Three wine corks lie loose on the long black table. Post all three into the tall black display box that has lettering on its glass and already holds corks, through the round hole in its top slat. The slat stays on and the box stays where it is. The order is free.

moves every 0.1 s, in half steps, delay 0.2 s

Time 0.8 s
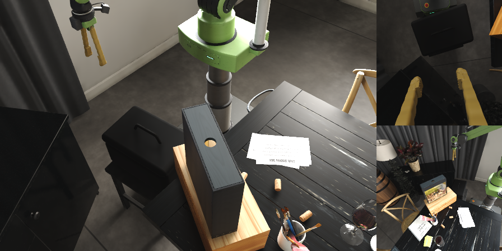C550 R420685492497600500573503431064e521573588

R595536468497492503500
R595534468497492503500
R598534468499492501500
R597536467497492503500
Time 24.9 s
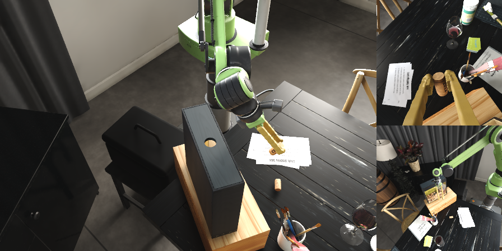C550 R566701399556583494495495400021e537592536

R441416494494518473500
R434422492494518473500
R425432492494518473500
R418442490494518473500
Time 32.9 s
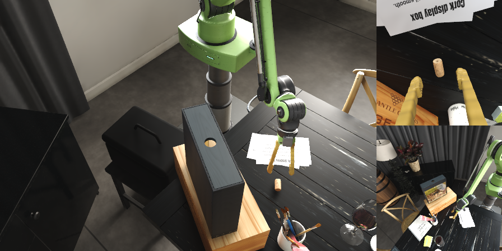C550 R584777423495594466599500483064e568609520

R501514499
R502530496500502500500
R503542494
R503546497503504500500
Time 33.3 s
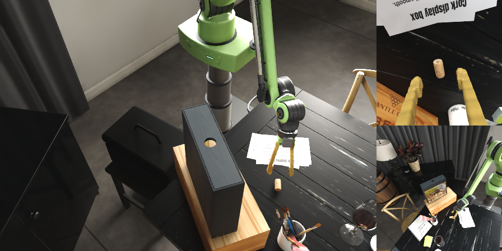C550 R584779423494594466599500483064e568610520

R503544497
R501538499500502500460
R501526501500502500460
R501516501500500500460
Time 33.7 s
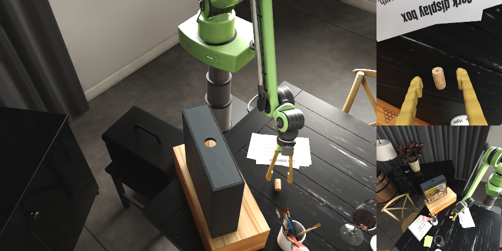C550 R584789422494594467598500481064e570617513

hold
R501500501500500500460
R501498501500500500465
hold
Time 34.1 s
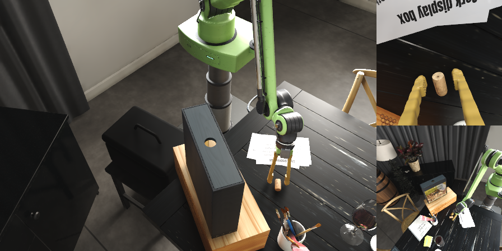C550 R584792422494594467598500481048e571620511

hold
hold
R503482503502506496500
R504460504503510489500
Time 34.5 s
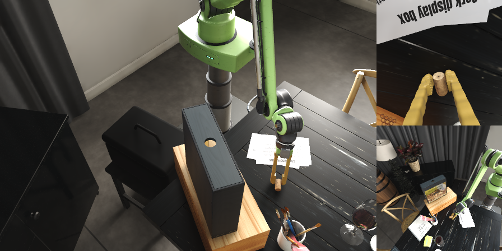C550 R584792422494594467598500481022e571620511

R503438506504516483500
R503424506504520478500
R501412504505522476500
R497408503506524473500
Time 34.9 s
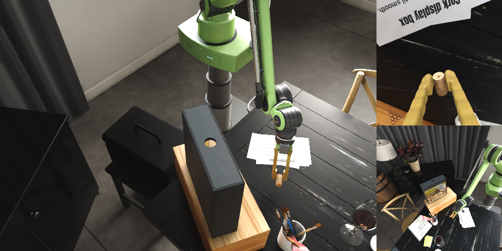C550 R584782422500595470595491472021e568614515

R497408500507526472500
R493406498507526472500
R493406498508526474500
R492406497507526475500
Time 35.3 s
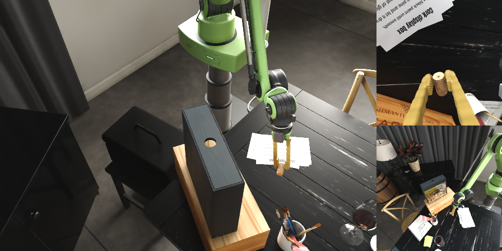C550 R583763422513596474585476453021e559601526

R490408495507526475500
R486408496507526472500
R485410495507526472500
R483410493508526474500
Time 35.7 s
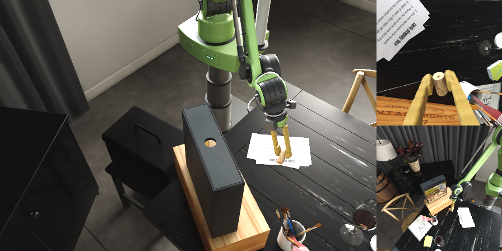C550 R581745421525594477571466438021e552591538

R482410492508526474500
R478410490508526474500
R475412487508526474500
R475414487508526474500
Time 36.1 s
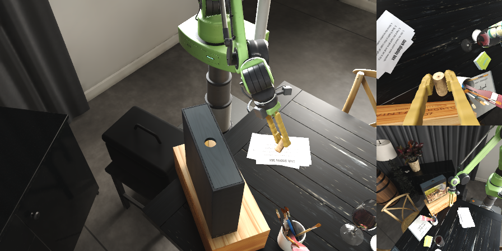C550 R577723419540589477547458422021e545585548

R471414486508526474500
R465414485508526474500
R463418482508526474500
R461420481507526472500
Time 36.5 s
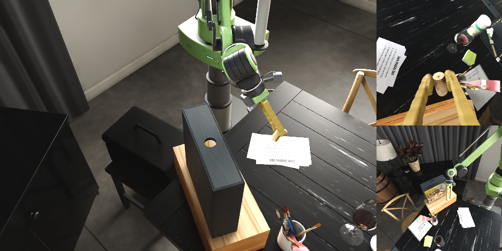C550 R571706417551582475525458413021e540581556

R457422479507524472500
R452424479507524472500
R447430477508526474500
R445434474508526474500
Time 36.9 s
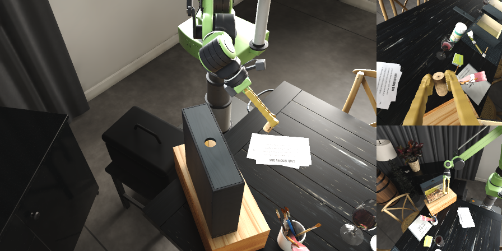C550 R562689412561573470500462408021e536579561

R439440471509524471500
R434446471507524469500
R427454469506524471500
R424460469507524472500
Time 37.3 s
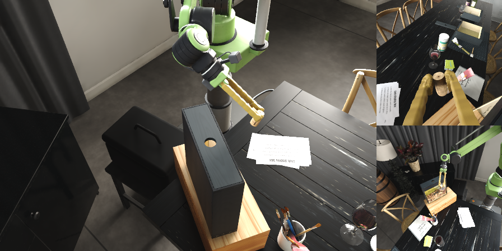C550 R548673406570560462473473408021e532579562

R420472465506524471500
R418484463506522471500
R422494468504520472500
R431502471504518475500
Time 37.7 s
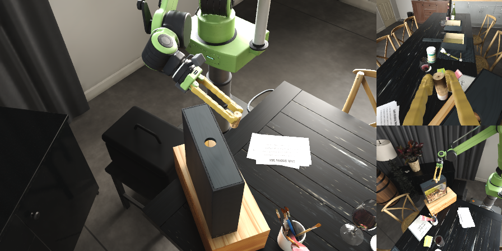C550 R530666398574547452452486413021e525581558

R447504477502514482500
R464506484502508487500
R481504493502504493500
hold
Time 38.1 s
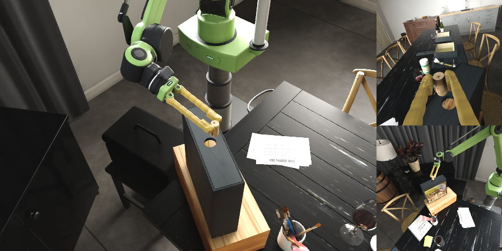C550 R516666392575536445441498419021e518585551

R504496502
hold
hold
hold
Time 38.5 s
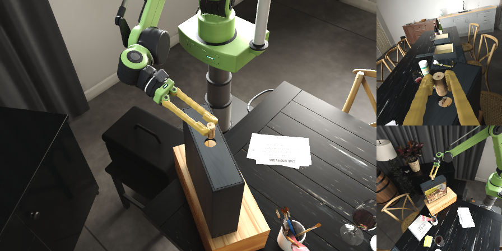C550 R514667391575534444440500420021e517586549

R503506503499502501500
R501516501
R501520501499500501500
R501522501
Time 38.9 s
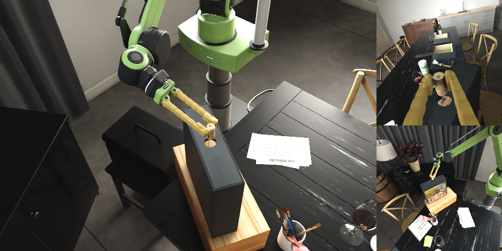C550 R514668391575534443440499420021e517586550

R501520501
R501518501
R503516503
R503516503
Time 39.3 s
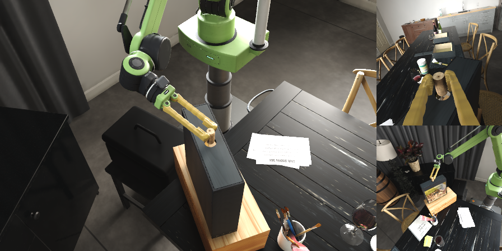C550 R514673391575534443440499420021e516588548

R501512501
R503510500
hold
hold
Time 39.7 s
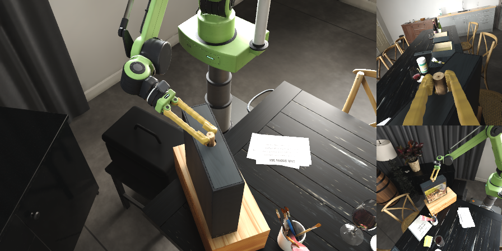C550 R514677391575534443440499420021e515589546

R501498501
hold
R501498501500500500526
hold
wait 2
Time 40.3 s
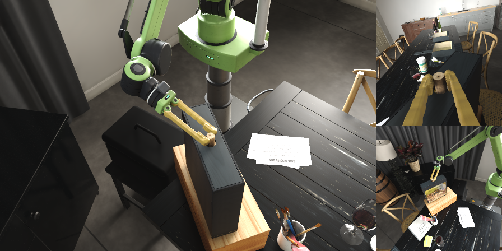C550 R514677391575535443440499420021e515589546

hold
hold
hold
hold
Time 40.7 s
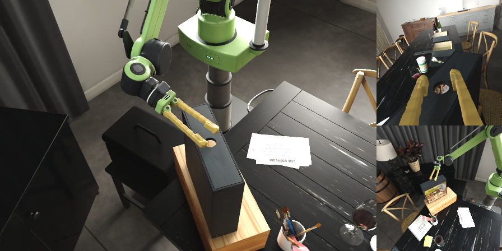C550 R514677391575535443440499420046e515589546

R500494503500500500540
R494478508500500500540
R484460518500500500540
R469444528500500500540
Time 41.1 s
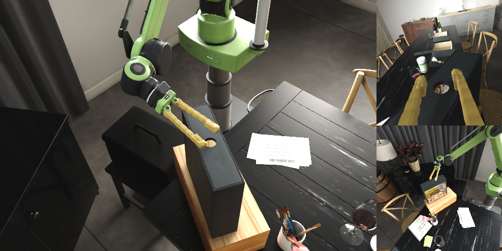C550 R514677391575535443440499420048e515589546

R457434536500500500535
R451432541
R452438543
R461454535
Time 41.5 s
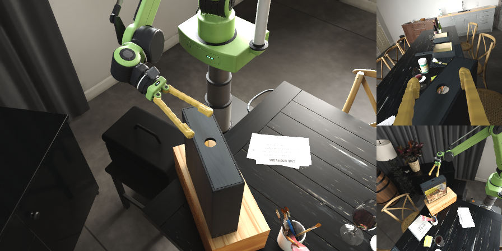C550 R507666396575535443440499420079e515585553

R470468524
R487482512
hold
hold
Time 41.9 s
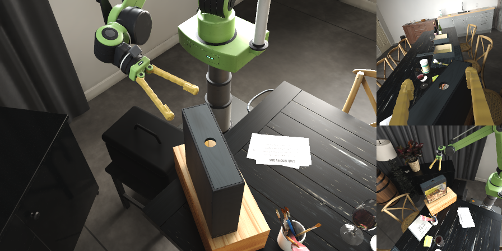C550 R498656404575535443440499420096e515582559

hold
hold
hold
hold
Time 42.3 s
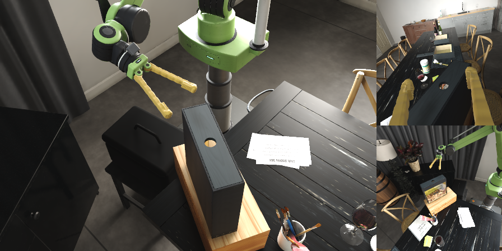C550 R497656404575535443440499420096e515582560

hold
hold
hold
hold
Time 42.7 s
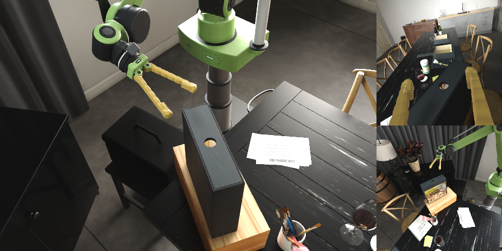C550 R497656404575535443440499420096e514582560

hold
hold
hold
hold
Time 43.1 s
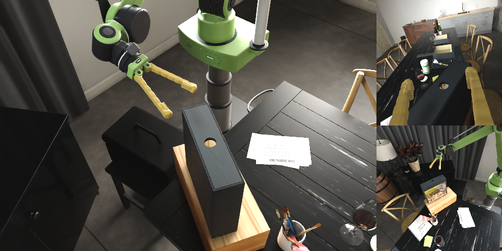C550 R497656404575535443440499420096e514582560

done
